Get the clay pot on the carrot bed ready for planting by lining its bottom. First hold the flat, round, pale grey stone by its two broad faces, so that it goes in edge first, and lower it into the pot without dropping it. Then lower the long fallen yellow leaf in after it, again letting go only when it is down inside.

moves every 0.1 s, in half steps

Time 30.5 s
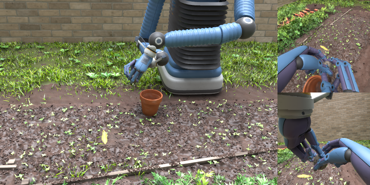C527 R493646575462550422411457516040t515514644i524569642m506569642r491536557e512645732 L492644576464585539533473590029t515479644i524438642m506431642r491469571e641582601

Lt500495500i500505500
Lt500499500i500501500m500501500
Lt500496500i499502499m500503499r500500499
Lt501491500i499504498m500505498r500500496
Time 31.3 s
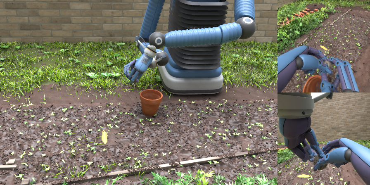C527 R493646575462550422411457516040t515514644i524569642m506569641r491536557e512646732 L492644576464585539533473590023t515475644i524441642m507432642r491468564e641582601

Lr500499497
Rt501512501i499495499m500495498 Lt501486500r500499497
Rt500504501i500498500m500498500 Lm499507498r500499497
Rt500499500i500501500m500501500 Li499508498r500499497
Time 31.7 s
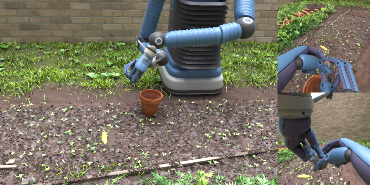C527 R493646575462550422411457516042t515513645i524569643m506570642r491536557e512645732 L492644576464585539533473590023t515474645i524441642m506432642r491467561e641582601

Lt501486500i499508497r500499497
Ri500501500 Lr500499498
Rt500499500i500501500m500501500 Lt501485500r500498498
Rt500498500i500503500m500503500 Lt501484499
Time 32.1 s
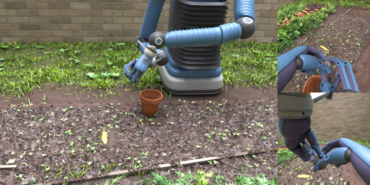C527 R493646575462550422411457516045t515511644i524571643m506571642r491536557e512645732 L492645576464585539533473590022t515474645i524441642m506432642r491465558e641582601

Rt500493499i500507500m500507500r500498504
Rt500493499i500508500m500507500r500498506
Rr500499508
Rr500499507
